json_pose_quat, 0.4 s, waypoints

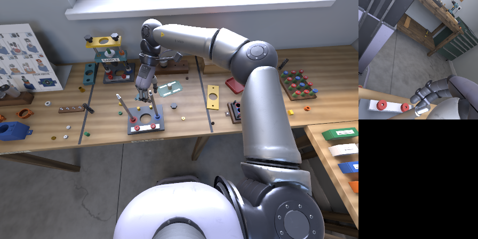R 446 63 185, -2 -6 -100, -81 58 -2, 33, tips 12 17 104, 20 62 105, 5 62 106, -8 34 56. Base. Head -6 63. Camera 115 -8 616, 45 -4 -89, -10 -99 0
{"arm": {"position": [0.446, 0.063, 0.185], "rotation": [0.022, 0.458, -0.888, 0.020], "gripper": 0.033, "thumb": [0.012, 0.017, 0.104], "index": [0.020, 0.062, 0.105], "middle": [0.005, 0.062, 0.106], "ring": [-0.008, 0.034, 0.056]}, "base": [0.000, 0.000, 0.000], "head": [-0.100, 1.098]}

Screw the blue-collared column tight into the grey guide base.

{"arm": {"position": [0.443, 0.066, 0.183], "rotation": [0.087, 0.789, -0.596, 0.119], "thumb": [0.013, 0.017, 0.104], "middle": [0.005, 0.062, 0.105], "ring": [-0.008, 0.034, 0.055]}, "base": [0.001, 0.000, 0.000], "head": [-0.099, 1.096]}
